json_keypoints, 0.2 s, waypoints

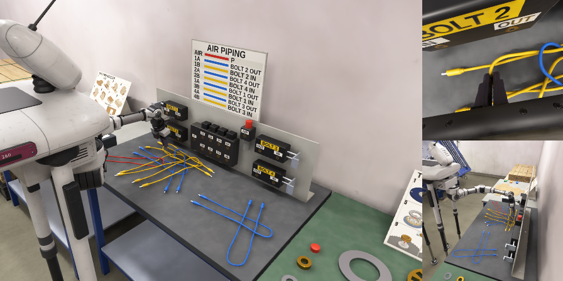R 859 313 886, 30 0 -95, 0 -100 0, 5. Base. Camera -150 -853 1705, 69 57 -46, 65 -76 4
{"arm": {"points": [823.3, 313.0, 1000.7, 858.9, 325.6, 886.2, 858.9, 301.0, 886.1]}, "base": [0.0, 0.0, 0.000]}

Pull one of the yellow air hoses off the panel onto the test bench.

{"arm": {"points": [821.2, 337.8, 1021.6, 856.7, 350.1, 907.2, 857.9, 330.1, 907.2]}, "base": [0.1, 0.1, 0.000]}
